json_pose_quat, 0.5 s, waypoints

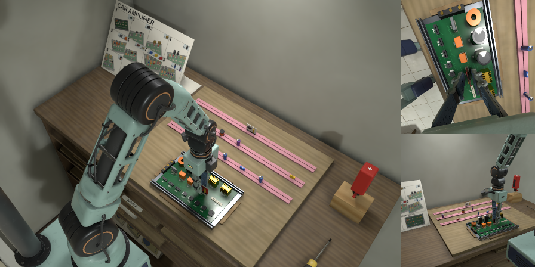R 408 -24 74, 0 0 -100, 100 0 0, 20. Base. Camera -132 -469 1170, 49 41 -77, 63 -77 0
{"arm": {"position": [0.408, -0.024, 0.074], "rotation": [0.001, 0.709, 0.706, 0.001], "gripper": 0.020}, "base": [0.000, 0.000, 0.000]}

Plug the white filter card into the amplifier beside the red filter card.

{"arm": {"position": [0.468, -0.019, 0.136], "rotation": [0.000, 0.711, 0.703, -0.002], "gripper": 0.026}}
